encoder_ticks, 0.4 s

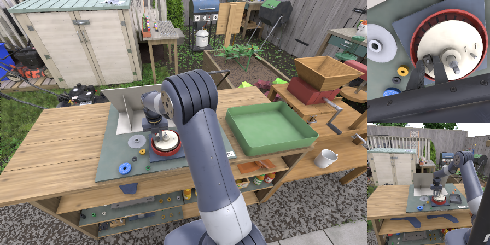R joints -17 44 75 0 61 21, 552 150 85, 0 1 -100, -8 -100 -1, 19. Torso joints 531. Base. Camera 21 136 690, 70 -15 -70, -22 -98 0
1857,2552,2897,2052,2741,2289,19,531,0,0,2048

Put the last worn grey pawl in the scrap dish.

1858,2552,2897,2052,2743,2288,0,531,0,0,2048
